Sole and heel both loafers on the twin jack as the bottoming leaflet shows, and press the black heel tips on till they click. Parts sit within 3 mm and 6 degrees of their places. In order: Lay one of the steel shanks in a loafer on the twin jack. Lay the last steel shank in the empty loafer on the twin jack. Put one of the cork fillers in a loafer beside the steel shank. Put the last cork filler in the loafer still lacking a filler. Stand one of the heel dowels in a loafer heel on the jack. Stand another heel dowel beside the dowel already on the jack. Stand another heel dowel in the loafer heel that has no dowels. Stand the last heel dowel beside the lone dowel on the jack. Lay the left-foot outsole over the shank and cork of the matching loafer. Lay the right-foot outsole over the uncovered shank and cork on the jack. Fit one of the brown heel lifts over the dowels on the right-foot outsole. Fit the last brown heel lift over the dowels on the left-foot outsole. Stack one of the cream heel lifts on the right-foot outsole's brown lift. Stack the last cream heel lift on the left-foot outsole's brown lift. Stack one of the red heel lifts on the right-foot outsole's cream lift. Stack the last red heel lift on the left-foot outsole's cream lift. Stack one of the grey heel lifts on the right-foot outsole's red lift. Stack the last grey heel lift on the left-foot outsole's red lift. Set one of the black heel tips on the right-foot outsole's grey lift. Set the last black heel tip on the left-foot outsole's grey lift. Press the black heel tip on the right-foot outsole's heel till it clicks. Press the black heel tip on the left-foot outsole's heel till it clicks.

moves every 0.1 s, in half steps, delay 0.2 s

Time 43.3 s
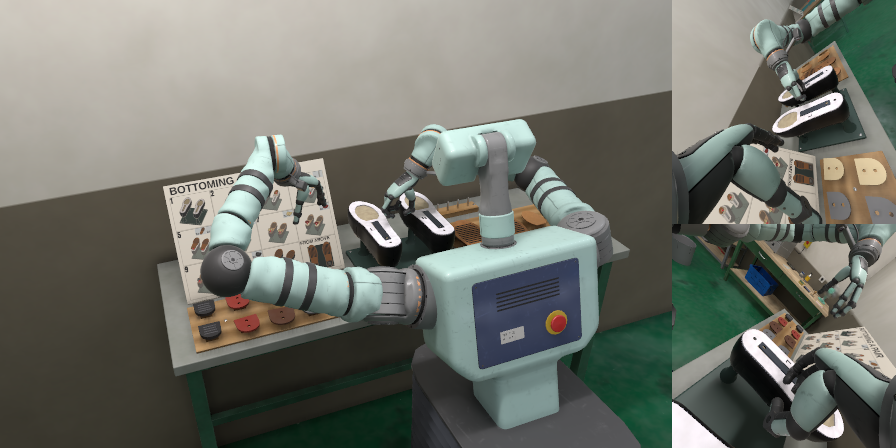C531 R524684571502600497406501466012t514522590i515557591m505537562e612666592 L475663546500600500443500418081t513510603i518411604m503410605e444645462

R472518491503500503500
R489520496
R496516498
R497508497
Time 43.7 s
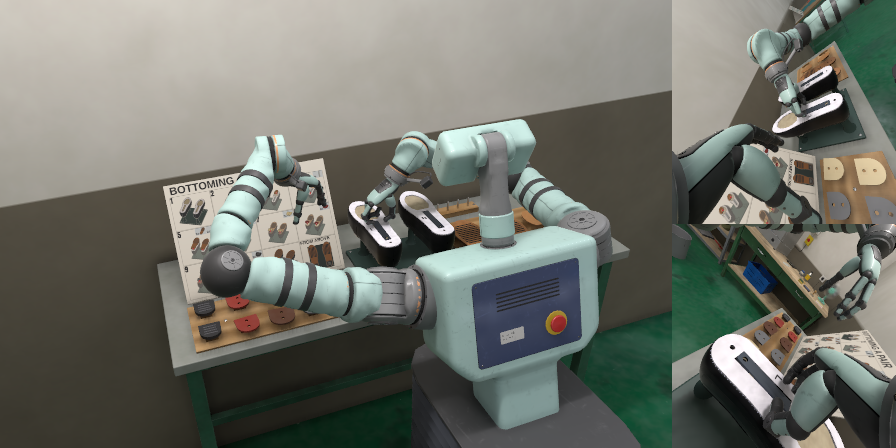C531 R516688569501600500406501466012t514522590i515557591m505537562e605667591 L475663546500600500443500418081t513510603i518411604m503410605e444645462

R496502495
R495498497
R496498498
hold
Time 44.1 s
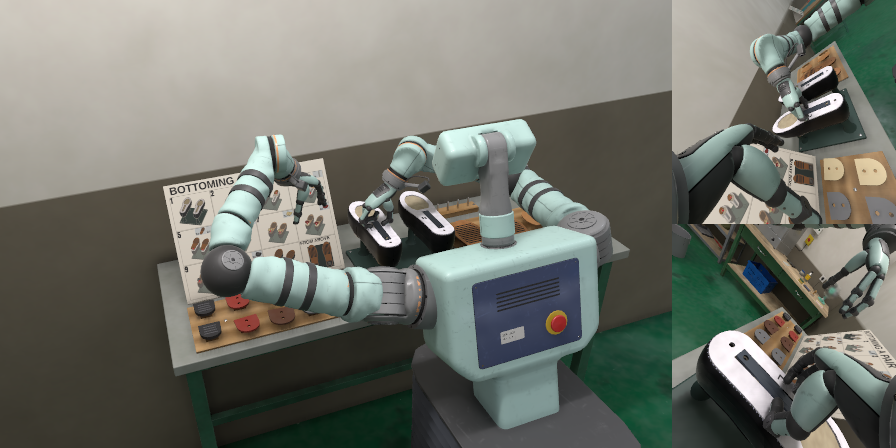C531 R514689569500600500406500466012t514522590i515557591m505537562e604668590 L475663546500600500443500418081t513510603i518411604m503410605e444645462

Ri499501501
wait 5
R510474502
R520454509i500501501
R550460524
